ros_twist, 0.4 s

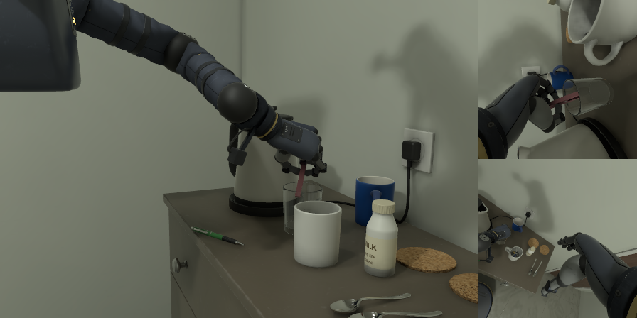R 385 -214 1461, 0 0 -100, 100 0 0, 96, tips 15 -12 123, 21 106 124, 4 106 125, -13 107 122, -28 104 102. L 561 36 1065, 44 53 -72, -77 64 0, 1, tips 18 -33 106, 19 -54 108, 7 -44 66, -10 -42 59, -21 -41 53. Camera 107 -774 1277, 35 92 -19, 93 -35 0

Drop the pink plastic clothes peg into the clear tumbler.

right_twist: {linear: {x: 0.000, y: 0.000, z: 0.000}, angular: {x: 0.00, y: 0.00, z: 0.00}}
right_gripper: {position: 0.096}
right_thumb: {thumb_x: 0.000, thumb_y: 0.000, thumb_z: 0.000}
right_index: {index_x: 0.000, index_y: 0.000, index_z: 0.000}
right_middle: {middle_x: 0.000, middle_y: 0.000, middle_z: 0.000}
right_ring: {ring_x: 0.000, ring_y: 0.000, ring_z: 0.000}
right_little: {little_x: 0.000, little_y: 0.000, little_z: 0.000}
left_twist: {linear: {x: 0.001, y: -0.002, z: -0.040}, angular: {x: 0.00, y: 0.00, z: 0.00}}
left_gripper: {position: 0.000}
left_thumb: {thumb_x: -0.001, thumb_y: 0.001, thumb_z: 0.003}
left_index: {index_x: -0.001, index_y: -0.003, index_z: 0.002}
left_middle: {middle_x: 0.000, middle_y: 0.000, middle_z: 0.003}
left_ring: {ring_x: 0.000, ring_y: 0.000, ring_z: 0.000}
left_little: {little_x: 0.000, little_y: 0.000, little_z: 0.000}
